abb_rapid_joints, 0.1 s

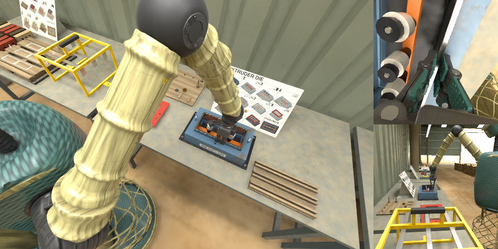R joints 141 -7 -2 112 13 -30 56, 693 -192 99, 0 1 -100, -91 -42 0, 8. Torso joints 650. Base. Camera 249 -404 863, 39 42 -82, 78 -62 5
MoveAbsJ [141.2,-6.8,-1.8,111.6,13.4,-30.2,56.2], vmax, fine, tool0;
g_MoveTo 7.9;
Set_torso [649.9];
Set_base [0.0,0.0,0.0];

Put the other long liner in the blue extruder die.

MoveAbsJ [140.9,-7.2,-1.9,111.5,13.4,-30.3,56.4], vmax, fine, tool0;
g_MoveTo 22.1;
